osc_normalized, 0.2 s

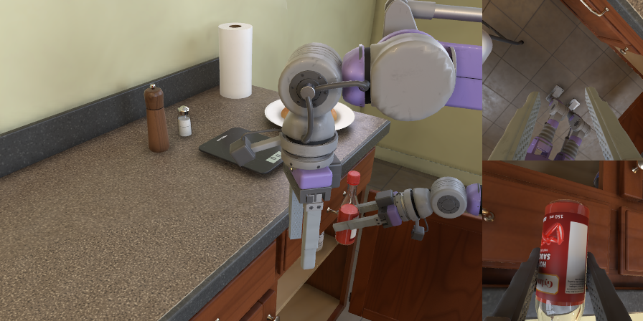R 521 -9 828, 84 27 -47, -30 95 1, 46. L 426 364 1057, -2 0 -100, 73 -68 -1, 52. Camera 209 784 1455, 53 -69 -49, -79 -61 0

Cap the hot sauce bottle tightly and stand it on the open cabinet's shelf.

[0.005, 0.002, -0.101, 0.000, 0.000, 0.000, 0.11, 0.002, -0.003, -0.100, 0.004, -0.005, 0.000, -0.31]
